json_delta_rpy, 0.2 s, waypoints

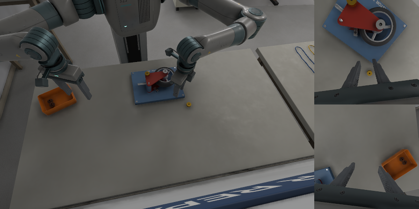R 451 -373 930, 0 0 -100, -59 -81 -1, 80. L 553 53 859, -1 0 -100, -55 83 0, 40. Base. Camera 896 -216 1508, -42 20 -88, 38 92 2

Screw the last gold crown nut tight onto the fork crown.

{"left": {"position": {"x": 42.6, "y": 31.7, "z": -25.4}, "rotation": {"roll": 0.1, "pitch": -0.5, "yaw": 26.2}}, "base": {"forward": -0.2, "left": 0.0, "turn_left": 0.0}}
